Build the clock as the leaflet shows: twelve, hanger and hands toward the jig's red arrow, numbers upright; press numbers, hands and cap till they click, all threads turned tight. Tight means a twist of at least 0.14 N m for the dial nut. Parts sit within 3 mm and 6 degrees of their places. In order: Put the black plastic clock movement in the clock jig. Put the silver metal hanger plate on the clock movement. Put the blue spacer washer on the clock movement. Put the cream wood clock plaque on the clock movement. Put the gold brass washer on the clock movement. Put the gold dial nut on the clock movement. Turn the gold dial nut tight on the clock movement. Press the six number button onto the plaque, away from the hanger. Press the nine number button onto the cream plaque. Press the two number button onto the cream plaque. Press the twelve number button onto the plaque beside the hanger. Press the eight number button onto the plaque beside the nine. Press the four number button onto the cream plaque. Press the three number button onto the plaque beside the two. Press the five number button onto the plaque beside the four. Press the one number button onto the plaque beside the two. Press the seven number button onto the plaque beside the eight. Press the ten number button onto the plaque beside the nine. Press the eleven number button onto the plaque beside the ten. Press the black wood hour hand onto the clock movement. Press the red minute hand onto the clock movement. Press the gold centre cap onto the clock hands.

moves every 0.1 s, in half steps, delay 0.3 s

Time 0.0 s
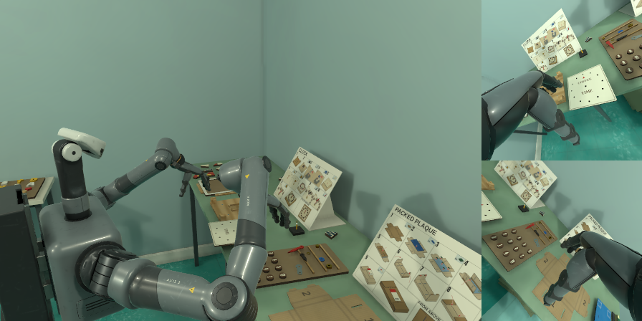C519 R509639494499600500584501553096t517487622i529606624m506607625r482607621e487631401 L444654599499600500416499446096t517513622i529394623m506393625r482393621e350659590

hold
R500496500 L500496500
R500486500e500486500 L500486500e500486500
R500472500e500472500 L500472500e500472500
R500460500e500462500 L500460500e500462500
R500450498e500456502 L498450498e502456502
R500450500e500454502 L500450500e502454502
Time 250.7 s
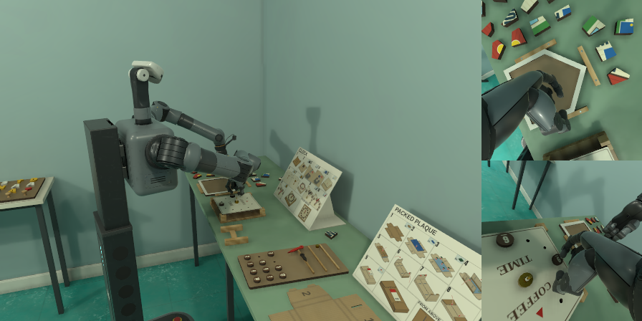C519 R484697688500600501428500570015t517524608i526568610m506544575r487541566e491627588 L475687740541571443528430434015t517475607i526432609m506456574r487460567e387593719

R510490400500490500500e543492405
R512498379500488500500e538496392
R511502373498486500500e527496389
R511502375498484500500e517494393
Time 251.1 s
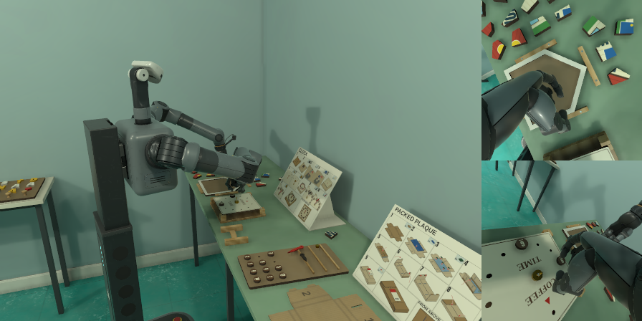C519 R485691674501600501424500566015t517524608i526568609m506544575r487541566e499625573 L475687740541571443528430434015t517475607i526432609m506456574r487460567e387593719

R511502377498484502500e510488396
R511502377498486502500
R513502377498486500500
R513502375498486500500
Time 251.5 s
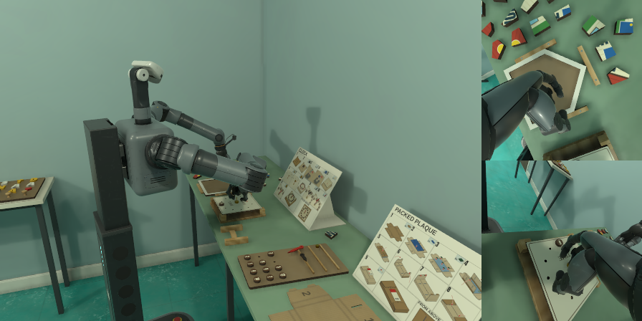C519 R488692647501600501418500557015t517524608i526568609m506544575r487541566e503623549 L475686740541571443528430434015t517475607i526432609m506456574r487460567e387593719

R511502375498486500500
R511502377498486500500e478464412
R511502377498486502500e475456419
R513502377498486502500
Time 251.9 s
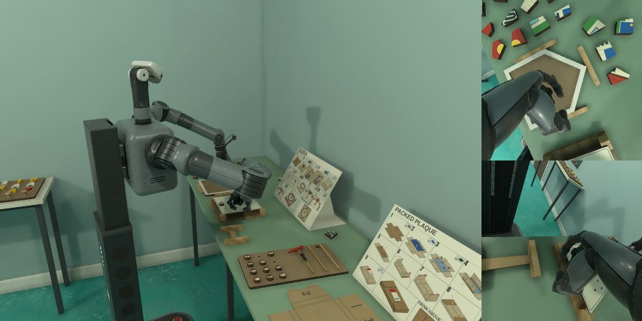C519 R490692620501600502413500549015t517524608i526568609m506544575r487541566e500618527 L475686740541571443528430434015t517475607i526432609m506456574r487460567e387593719

R513502377498486500500
R513502375498484500500
R513502377498484500500
R512508379498486500500
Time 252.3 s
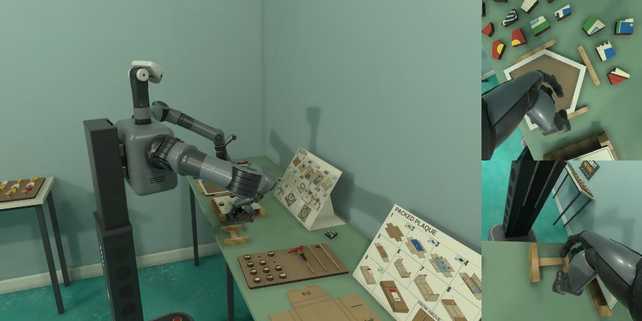C519 R493692593500600501408500539015t517524608i526568609m506544575r487541566e493608509 L475687740541571443528430434015t517475607i526432609m506456574r487460567e387593719

R512518381498486500500
R510540410498488500500
R507562449e500514500
R503566479
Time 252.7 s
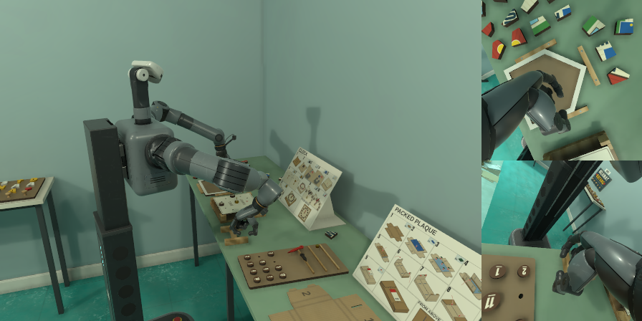C519 R495694567500600501404500529015t517524608i526568609m506544575r487541566e484598498 L475686740541571443528430434015t517475607i526432609m506456574r487460567e387593719

R503554494498500500500
R500532500
R498512500
hold
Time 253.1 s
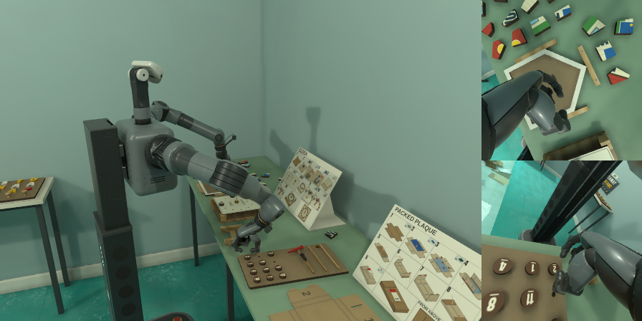C519 R496706560500600501404499527015t517524608i526568609m506544575r487541566e485603499 L476687740541571443528430434015t517475607i526432609m506456574r487460567e387593719

hold
R502506500
R504512499
R502514500
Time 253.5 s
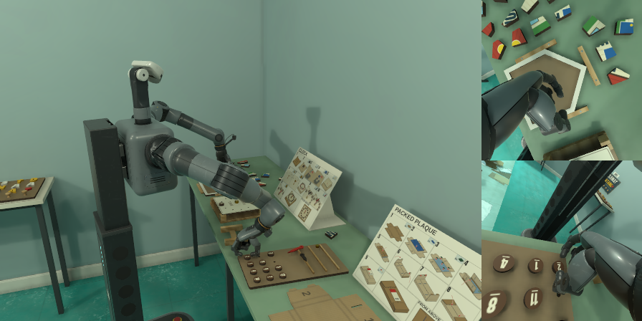C519 R496708560500600500404500527015t517524608i526568609m506544575r487541566e485604499 L475686740541571443528430434015t517475607i526432609m506456574r487460567e387593719

R500512500
R500508500
hold
Rt500501500
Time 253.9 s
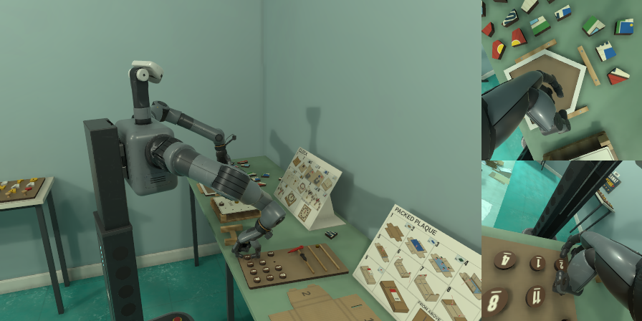C519 R496711560500600500404500527015t517524608i526568609m506544575r487541566e486606500 L475686740541571443528430434015t517475607i526432609m506456574r487460567e387593719

hold
R500502500t500503500i500498501
R500498500t500505500i500496500
R500496500i500496500
R500496500t500498500i500495500
Rt500499499i500499499
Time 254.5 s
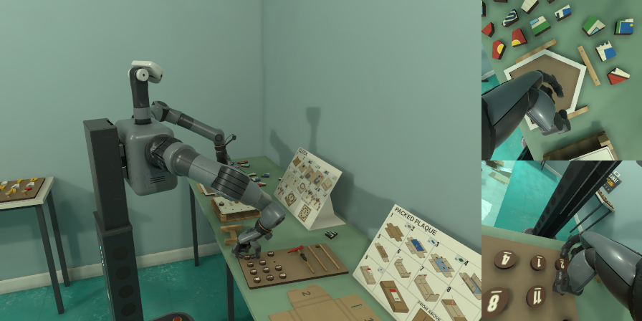C519 R496711560500600500404500527013t517526608i526567609m506544575r487541566e486606500 L475686740541571443528430434015t517475607i526432609m506456574r487460567e387593719

Rt501502498i500497498m500500498r500500498
R500498500t501507498i500496498m500500497r500500497
R500492500
R500484500t500506499i499495499m500500497r500500497
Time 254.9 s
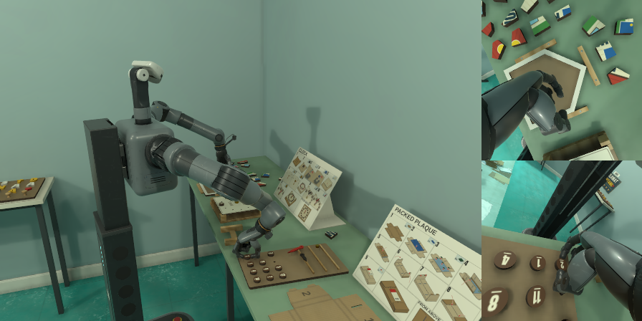C519 R496710560500600500404500527012t517525607i526564609m506544575r487541566e485606499 L475686740541571443528430434015t517475607i526432609m506456574r487460567e387593719

R500470500m500500497r500500497
R499452504i500494498m500500497
R500430518t501506498m500500497r500500497
R500420542
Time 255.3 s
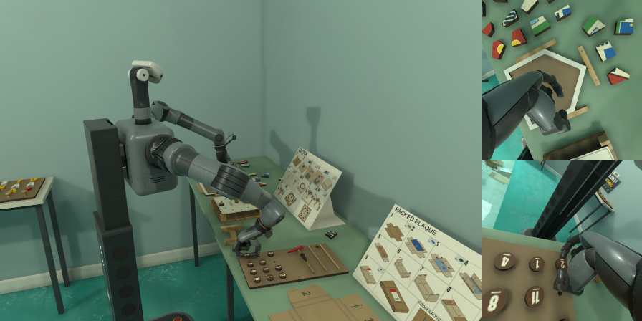C519 R496708560500600500404500527010t517528607i526564609m506544571r487541563e485603499 L475686740541571443528430434015t517475607i526432609m506456574r487460567e387593719

R501444581500498502500m500500497r500501497
R505476612
R507494626500498502500m500500497r500501498e554560571
R506498628500498502500e554552583
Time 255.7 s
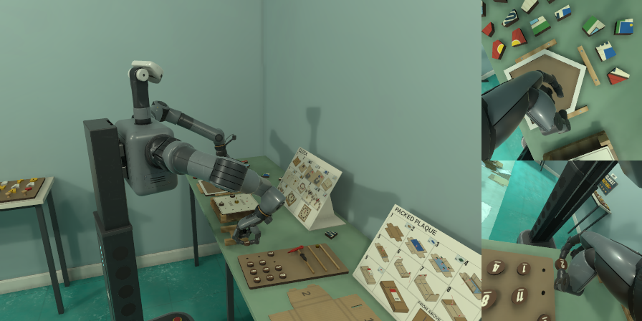C519 R496693567500600500404500527009t517528607i526564609m506544567r487541559e486600500 L475686740541571443528430434015t517475607i526432609m506456574r487460567e387593719

R504500629
R504500629
R504498629502498502500
R503498627
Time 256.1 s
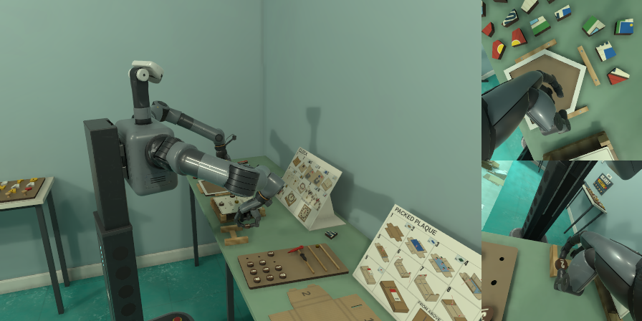C519 R498691594498600500403499525009t517528607i526564609m506544564r487542557e497612517 L476687740541571443528430434015t517475607i526432609m506456574r487460567e387593719

R503500627502498500500
R504500629e509520620
R504500629502498500500e499510627
R505502624e487510627
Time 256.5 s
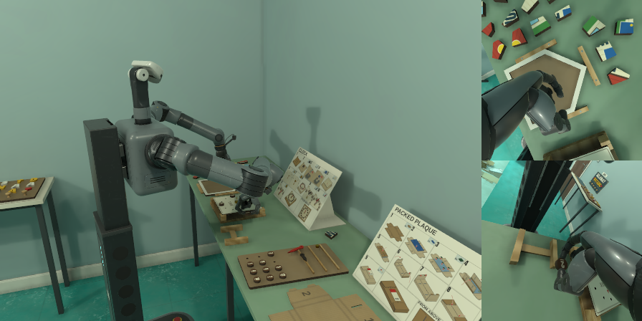C519 R498691622497600500403497523009t517528607i526564609m506544564r487542557e503621541 L475686740541571443528430434015t517475607i526432609m506456574r487460567e387593719

R504516604502500500500e477510614
R503530578500500500500e471510595
R502540542e474514560
R502540516e484516528
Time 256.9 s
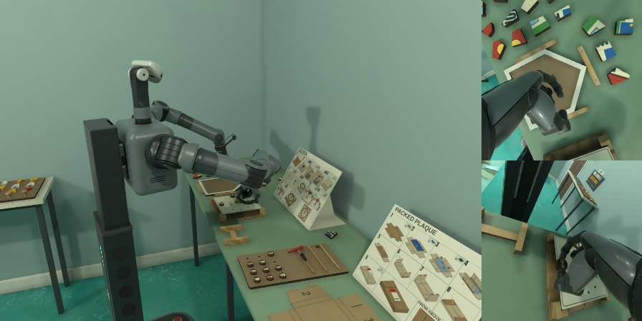C519 R499692649497600500402497522009t516528607i526564609m506544564r487542557e501623569 L475687740541571443528430434015t517475607i526432609m506456574r487460567e387593719

R504526499e493510507
R502510498502500500500
hold
hold
